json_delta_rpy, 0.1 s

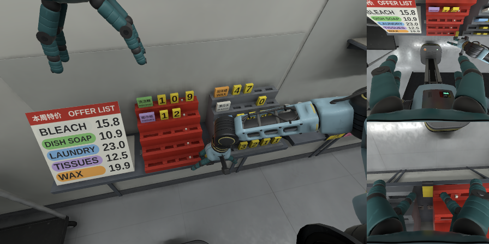R 405 -193 866, 9 0 -100, 4 100 0, 112, tips 18 -84 121, 19 84 122, -19 35 134, -19 -34 133. L 418 68 1319, 0 0 -100, 0 -100 0, 112, tips 19 66 131, 19 -66 131, -19 -66 131, -19 66 131. Base. Head -11 49. Camera 130 -17 1451, 65 -13 -75, -20 -98 0

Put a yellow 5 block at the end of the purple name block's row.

{"right": {"position": {"x": 0.0, "y": 0.0, "z": -4.0}, "middle": {"middle_x": 0.0, "middle_y": -1.7, "middle_z": -0.3}}}
